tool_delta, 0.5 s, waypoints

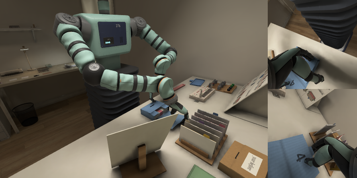R 187 402 486, -11 99 5, 91 12 -39, 25, tips 12 21 105, 18 59 105, 3 59 105. L 127 360 673, 41 90 18, 81 -44 39, 60, tips 13 -3 104, 18 -76 105, 3 -75 105. Base. Camera 422, -2 41 91, 100 6 0

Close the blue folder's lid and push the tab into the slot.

R503492506479501500501t500500500i500500500m500499499 L501499506498500501503t500499500i500493499m500499500 B500500500
